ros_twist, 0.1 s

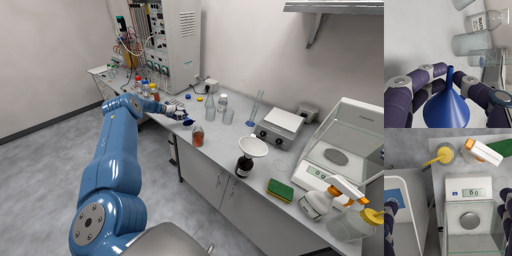R 662 -225 336, 1 0 -100, 0 100 0, 126, tips 0 -75 146, 12 74 147, -12 74 147. L 641 609 85, 78 -34 -53, 34 -48 81, 6, tips 0 14 146, 12 -8 147, -12 -10 146. Camera 138 58 645, 53 52 -67, 69 -72 -1

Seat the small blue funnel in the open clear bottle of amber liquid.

right_twist: {linear: {x: 0.000, y: 0.000, z: 0.000}, angular: {x: 0.00, y: 0.00, z: 0.00}}
right_gripper: {position: 0.126}
right_thumb: {thumb_x: 0.000, thumb_y: 0.000, thumb_z: 0.000}
right_index: {index_x: 0.000, index_y: 0.000, index_z: 0.000}
right_middle: {middle_x: 0.000, middle_y: 0.000, middle_z: 0.000}
left_twist: {linear: {x: -0.013, y: -0.004, z: -0.028}, angular: {x: -0.55, y: 0.72, z: 0.52}}
left_gripper: {position: 0.000}
left_thumb: {thumb_x: 0.000, thumb_y: 0.000, thumb_z: 0.000}
left_index: {index_x: 0.000, index_y: 0.000, index_z: 0.000}
left_middle: {middle_x: 0.000, middle_y: 0.000, middle_z: 0.000}
